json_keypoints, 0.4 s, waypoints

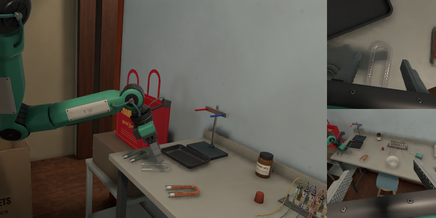R 465 -75 1402, 30 86 -41, 95 -27 13, 110. L 359 584 947, 42 18 -89, 40 -92 0, 70. Camera 573 -222 1322, -24 93 -26, 96 28 9
{"right": {"points": [428.5, -178.5, 1451.4, 402.8, -57.4, 1393.8, 526.7, -93.0, 1410.6]}, "left": {"points": [308.3, 562.3, 1053.7, 377.2, 543.1, 947.4, 341.2, 625.5, 947.2]}}

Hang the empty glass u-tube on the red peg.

{"right": {"points": [428.5, -178.3, 1451.3, 402.9, -57.2, 1393.8, 526.8, -92.8, 1410.6]}, "left": {"points": [316.4, 566.3, 1014.2, 385.1, 546.5, 907.9, 349.8, 629.3, 907.7]}}
